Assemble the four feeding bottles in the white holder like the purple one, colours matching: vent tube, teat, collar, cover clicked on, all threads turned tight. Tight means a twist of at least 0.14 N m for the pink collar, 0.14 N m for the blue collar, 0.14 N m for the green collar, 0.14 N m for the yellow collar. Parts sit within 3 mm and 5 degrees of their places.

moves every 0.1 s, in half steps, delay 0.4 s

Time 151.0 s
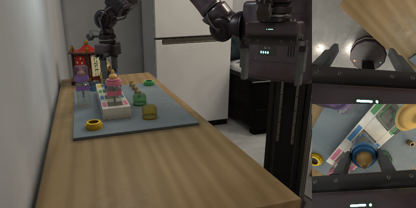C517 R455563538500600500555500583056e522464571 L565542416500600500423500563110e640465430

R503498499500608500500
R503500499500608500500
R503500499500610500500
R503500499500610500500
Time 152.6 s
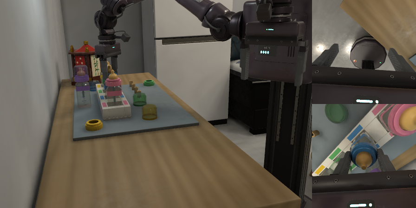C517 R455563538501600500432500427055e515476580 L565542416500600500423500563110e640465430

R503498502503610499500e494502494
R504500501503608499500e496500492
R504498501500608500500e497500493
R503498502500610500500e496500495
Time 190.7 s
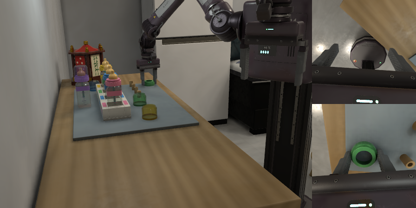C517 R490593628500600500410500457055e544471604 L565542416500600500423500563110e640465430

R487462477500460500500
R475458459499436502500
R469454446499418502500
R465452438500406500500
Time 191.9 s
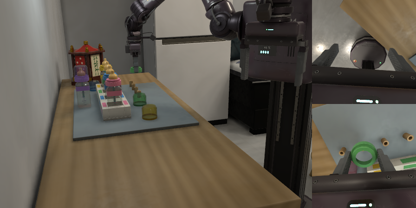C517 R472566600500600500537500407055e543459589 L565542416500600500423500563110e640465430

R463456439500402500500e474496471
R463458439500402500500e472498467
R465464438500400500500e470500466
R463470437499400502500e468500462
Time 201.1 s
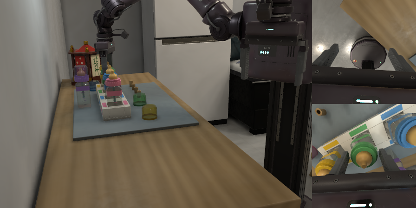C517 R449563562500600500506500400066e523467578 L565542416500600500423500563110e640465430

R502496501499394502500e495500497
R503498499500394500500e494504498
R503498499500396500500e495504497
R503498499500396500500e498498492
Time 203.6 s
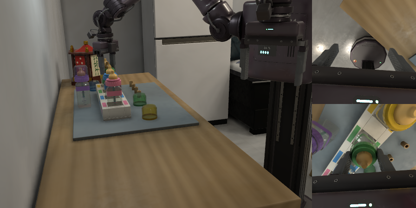C517 R449563562500600500555500584055e525462570 L565542416500600500423500563110e640465430

R503500499500604500500
R503500499500604500500
R503500499500602500500
R502500501500602500500
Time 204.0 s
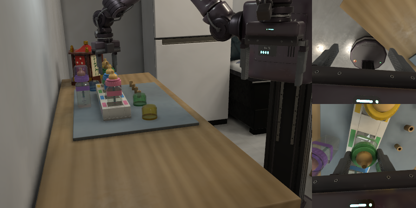C517 R449563562500600500591500540055e523466576 L565542416500600500423500563110e640465430

R502500501500604500500
R503500499500604500500
R504500501500602500500
R503500502500602500500
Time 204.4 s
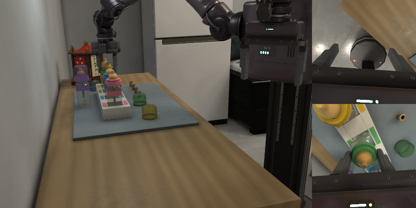C517 R449563562500600500593500464055e521471582 L565542416500600500423500563110e640465430

R502500501500604500500e490518508
R503500499500604500500e495502497
R503500499500602500500e495502497
R503498499500602500500e495502497
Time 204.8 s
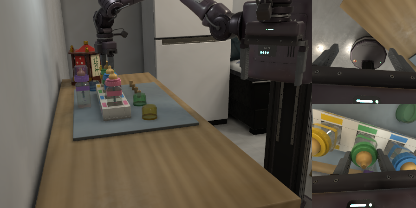C517 R449563562500600500531500405055e519476587 L565542416500600500423500563110e640465430

R503498502500604500500e497498493
R503498502500604500500e498502496
R504498501500602500500e495504497
R503498499500602500500e495504497
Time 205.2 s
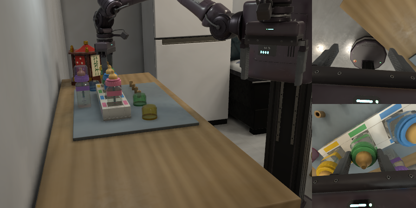C517 R449563562500600500463500407055e519477588 L565542416500600500423500563110e640465430

R503498499500604500500e495502497
R503498499500604500500e497498493
R503498499500602500500e496500495
R503498502500602500500e497504498
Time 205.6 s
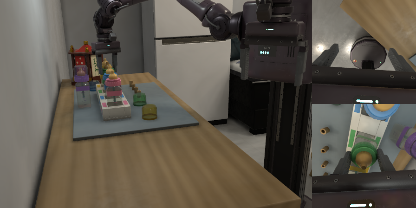C517 R449564562500600500405500469055e519477588 L565542416500600500423500563110e640465430

R503498502498604499500e498500496
R503498502500604500500e498502496
R503498499500604500500e495502497
R503498499500604500500e496500495
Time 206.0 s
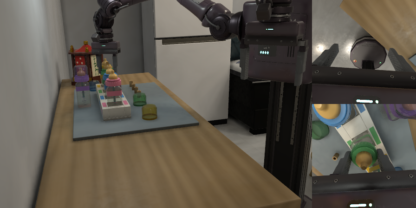C517 R449564562500600500411500546055e519477588 L565542416500600500423500563110e640465430

R503498499500602500500e496500495
R504498501500602500500e496504499
R504498501500604500500
R503498499500602500500
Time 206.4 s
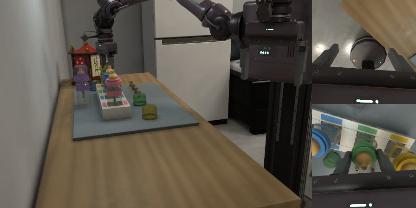C517 R449564562500600500461500592055e519477587 L565542416500600500423500563110e640465430

R502498501500568500500e492516504
R503498502499526502500
hold
R503498499500502500500
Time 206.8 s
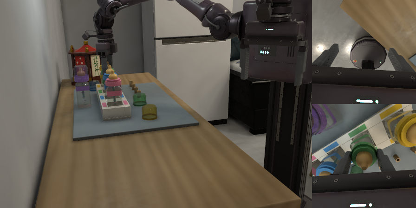C517 R449564562500600500537500593055e518480589 L565542416500600500423500563110e640465430

hold
hold
R504498501499502502511
hold
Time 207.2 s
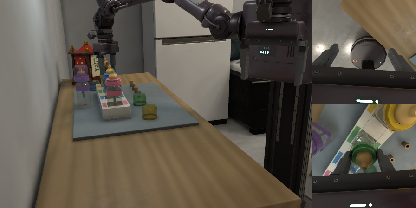C517 R449564562500600500555500583055e518481590 L565542416500600500423500563110e640465430

hold
hold
R503498499500500500500
hold
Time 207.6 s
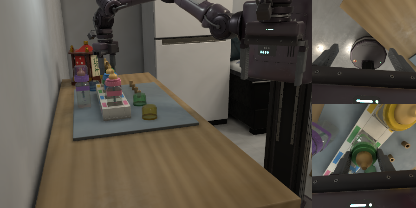C517 R449564562500600500556500583055e518481590 L565542416500600500423500563110e640465430

R502498501500498500500
R502498501500464500500
R504496501500422500500
R504496501499400502500e507474478
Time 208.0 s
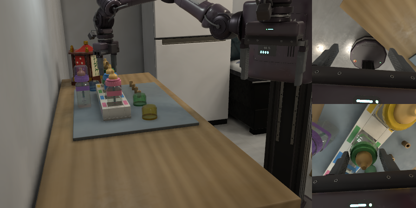C517 R449564562500600500556500583066e518481590 L565542416500600500423500563110e640465430

R504498501499398502500
R503498502500430500500
hold
R502498501500496500500
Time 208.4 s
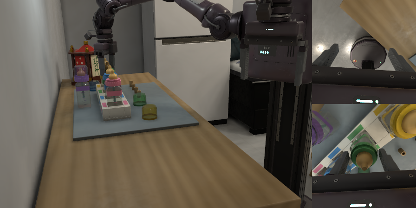C517 R449564562500600500510500599066e519477588 L565542416500600500423500563110e640465430

hold
R503498499502500501485
hold
hold
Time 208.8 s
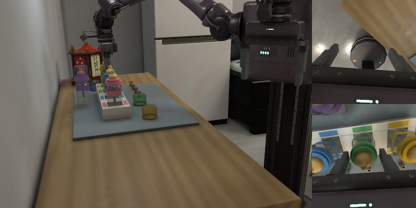C517 R449564562500600500479500598066e520475586 L565542416500600500423500563110e640465430

hold
hold
hold
R504498501499504502494
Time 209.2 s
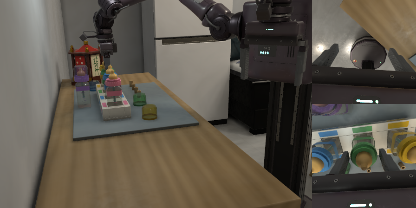C517 R449564562500600501479500598055e520475585 L565542416500600500423500563110e640465430

R504498501499532502500
R504498501498568499500
R503498499498568499500
R502498501500550500500
R502498501500532500500
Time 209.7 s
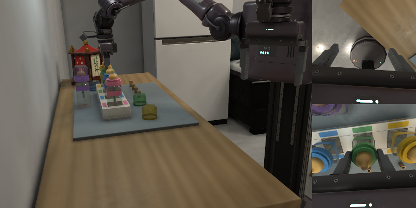C517 R449564562500600500482500598055e520476586 L565542416500600500423500563110e640465430

R504498501500522500492
R504498501499514502500
R503498499499506502504
hold
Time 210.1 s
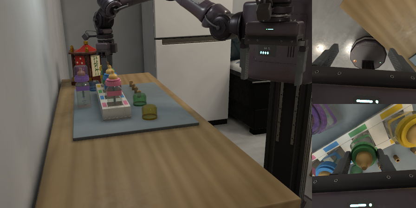C517 R449564562500600500525500597056e518479588 L565542416500600500423500563110e640465430

hold
hold
hold
hold
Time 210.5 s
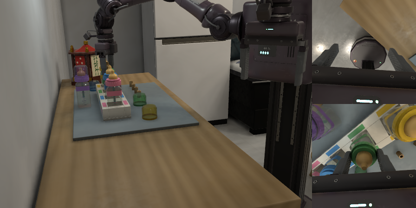C517 R449564562500600500530500595055e518479589 L565542416500600500423500563110e640465430

hold
R502498501500502500517
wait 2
R504496501
R504486501e503490492
R504460501e511468481
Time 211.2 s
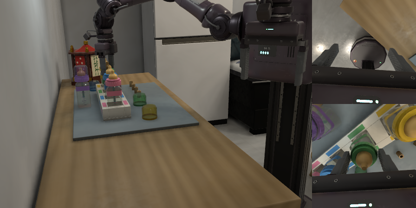C517 R449564562500600500530500595072e518479589 L565542416500600500423500563110e640465430

R504438505e517456471
R504428515e519458472
R504436534500496500500
R502452559500492500500
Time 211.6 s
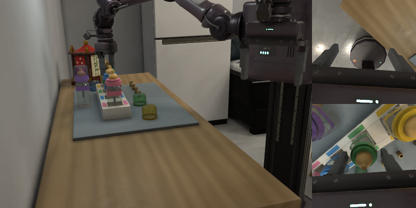C517 R449560562500600500531500595072e520476587 L565542416500600500423500563110e640465430

R501472578500492500500
R502488588500492500500
R503496593500490500500
R504498594502490501500
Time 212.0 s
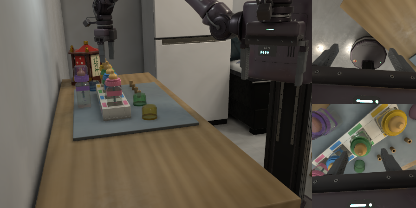C517 R449547570500600500528500596072e524469584 L565542416500600500423500563110e640465430

R503504593502490501500
R503512593500490500500
R502526590500490500500
R503546586502490501500
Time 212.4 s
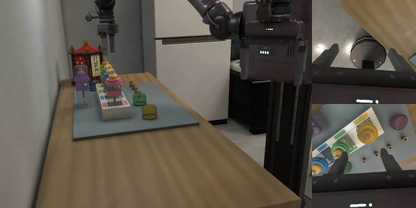C517 R449546590500600500521500598072e526469587 L565542416500600500423500563110e640465430

R502560573502492501500
R502570552502494501500
R503574528e487534520
R503574509
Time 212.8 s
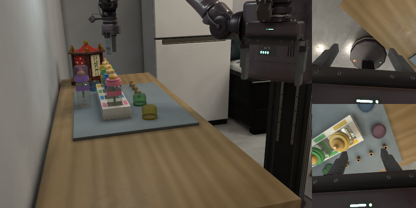C517 R449552610500600500513500599072e524474590 L565542416500600500423500563110e640465430

R503568502500500500500
R503558499
R503542499
R503518499
